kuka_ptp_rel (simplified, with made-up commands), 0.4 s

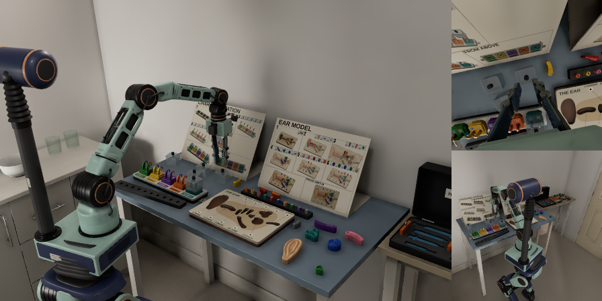R joints 10 41 -14 69 9 72 -12, 596 -188 106, -1 1 -100, -21 -98 0, 32. Torso joints 289. Base. Camera -1003 -1048 935, 81 42 -40, 44 -90 -5

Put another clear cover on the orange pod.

PTP_REL {A1 0.21, A2 1.89, A3 0.27, A4 -1.25, A5 -0.03, A6 -0.60, A7 -0.34}
